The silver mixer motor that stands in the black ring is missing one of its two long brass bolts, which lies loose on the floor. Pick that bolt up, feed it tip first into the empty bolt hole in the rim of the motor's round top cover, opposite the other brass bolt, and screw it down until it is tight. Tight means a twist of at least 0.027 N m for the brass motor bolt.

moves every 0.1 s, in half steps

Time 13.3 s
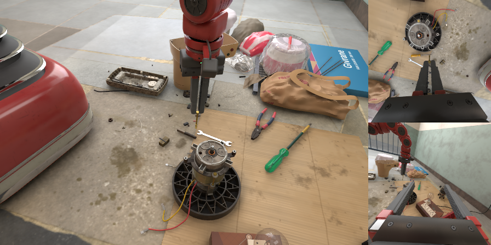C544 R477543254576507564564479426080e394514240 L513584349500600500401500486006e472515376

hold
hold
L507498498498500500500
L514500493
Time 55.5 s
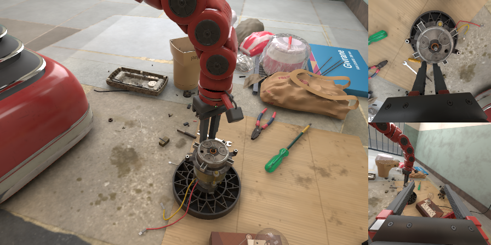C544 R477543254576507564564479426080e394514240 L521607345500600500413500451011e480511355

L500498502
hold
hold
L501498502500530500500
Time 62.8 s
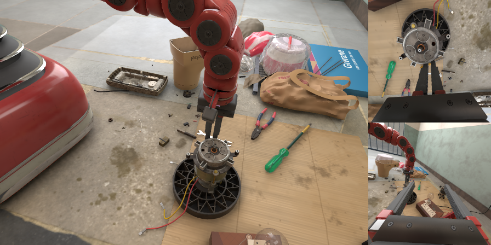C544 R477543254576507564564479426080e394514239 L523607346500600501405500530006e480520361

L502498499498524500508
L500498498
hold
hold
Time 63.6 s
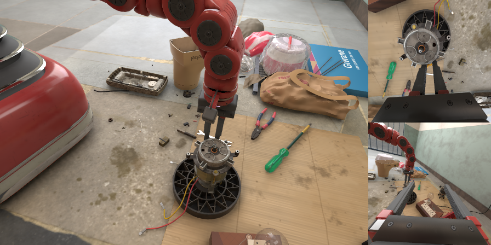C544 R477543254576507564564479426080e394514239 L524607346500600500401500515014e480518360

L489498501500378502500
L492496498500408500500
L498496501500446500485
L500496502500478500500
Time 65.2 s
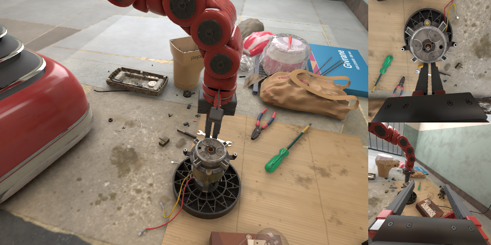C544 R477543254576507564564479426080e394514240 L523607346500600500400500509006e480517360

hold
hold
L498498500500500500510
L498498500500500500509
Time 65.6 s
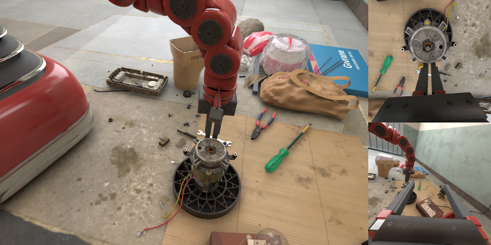C544 R477543254576507564564479426080e394514240 L523607346500600500400500509006e480517360

hold
hold
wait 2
L500490502
L501482502
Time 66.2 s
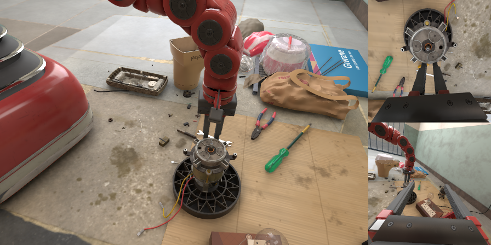C544 R477543254576507564564479426080e394514240 L523607346500600500400500509015e480517360

L500468506
L498456510498500500509
L498440514495500495500e475506541
Re502500500 L496430517494500490526
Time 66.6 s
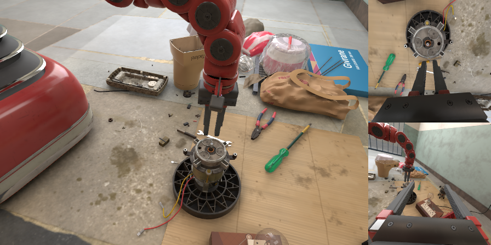C544 R478543253577507564564479426080e394516240 L523600348501600499400501509022e477518364

L494424523494500484500
L492422525491500477500
L485424527490500475514e471496623
Re502500500 L483426527488500474500e471484621
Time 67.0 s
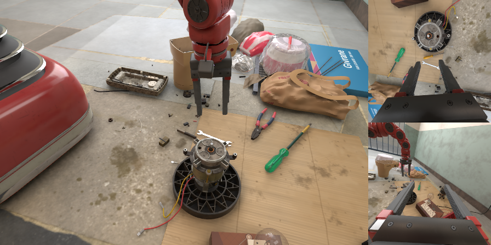C544 R478543254576507564564479426080e394515240 L523586352515599495402516509055e471519383

Re503490495 L481430526487502478505e475482605
R500494502e507480489 L484444521488502482500e482490578
Re502500500 L491460512491500487500e488498548
R500498502 Le495502521
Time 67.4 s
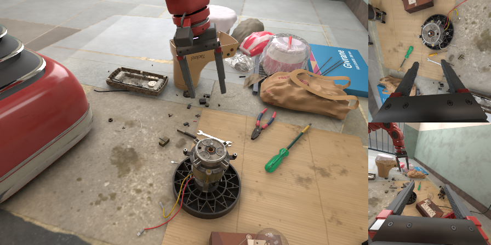C544 R477543254576507564564479426080e394514239 L519575355528595489405529508060e467517399

L501490504
hold
hold
hold
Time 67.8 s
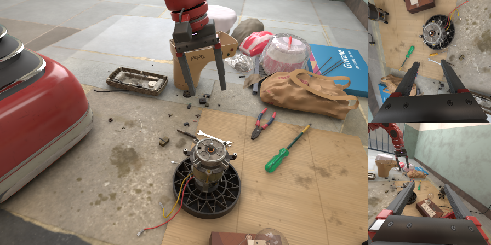C544 R477543254576507564564479426080e394514239 L520574356528595488405529508060e467517400

hold
hold
hold
hold
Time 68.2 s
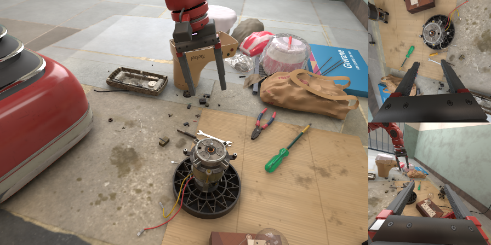C544 R477543254576507564564479426080e394514239 L520574356528595488405529507060e467517400

hold
hold
hold
hold
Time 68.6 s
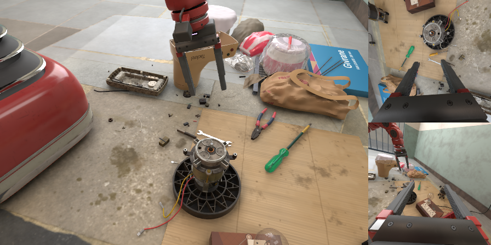C544 R477543254576507564564479426080e394514239 L520574356528595488405529507060e467517400

done
